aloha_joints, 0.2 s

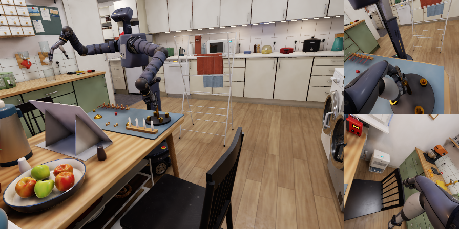R joints 85 19 -57 90 49 -103 55, 608 -59 1187, 0 0 -100, 100 0 0, 96, tips 15 -12 123, 21 106 124, 4 106 125, -13 107 122, -28 104 102. L joints -36 79 11 65 105 -104 -132, 171 629 867, -34 9 -94, 31 95 -2, 2, tips 13 -36 123, 25 -59 126, 6 -49 122, -10 -43 56, -22 -42 51. Torso joints 740. Base. Camera 719 1753 1270, -48 -80 -35, -84 53 -7
[-0.626, 1.383, 0.185, 1.135, 1.832, -1.812, -2.311, 0.02, 0.013, -0.036, 0.123, 0.025, -0.059, 0.126, 0.006, -0.049, 0.122, -0.010, -0.043, 0.056, -0.022, -0.042, 0.051, 1.480, 0.324, -0.993, 1.576, 0.860, -1.802, 0.957, 1.00, 0.015, -0.012, 0.123, 0.021, 0.106, 0.124, 0.004, 0.106, 0.125, -0.013, 0.107, 0.122, -0.028, 0.104, 0.102, 0.740, 0.000, 0.000, 0.000]

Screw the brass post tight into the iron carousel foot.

[-0.664, 1.378, 0.218, 1.139, 1.822, -1.807, -2.288, 0.04, 0.012, -0.035, 0.123, 0.025, -0.060, 0.126, 0.006, -0.050, 0.122, -0.010, -0.044, 0.056, -0.022, -0.042, 0.050, 1.481, 0.324, -0.993, 1.579, 0.860, -1.805, 0.959, 1.00, 0.015, -0.012, 0.123, 0.021, 0.106, 0.124, 0.004, 0.106, 0.125, -0.013, 0.107, 0.122, -0.028, 0.104, 0.102, 0.740, 0.000, 0.000, 0.000]
